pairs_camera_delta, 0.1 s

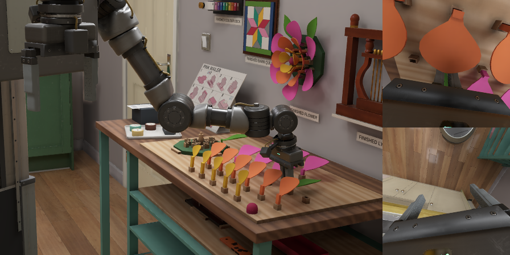R -210 -48 921, -2 97 23, 59 -17 79, 110. L 290 173 1685, 11 95 30, -44 -23 87, 10. Base. Camera 1432, 2 -97 -23

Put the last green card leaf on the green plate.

R: position x=+0 y=+0 z=+0 | L: position x=+0 y=-5 z=-1 grip=-1
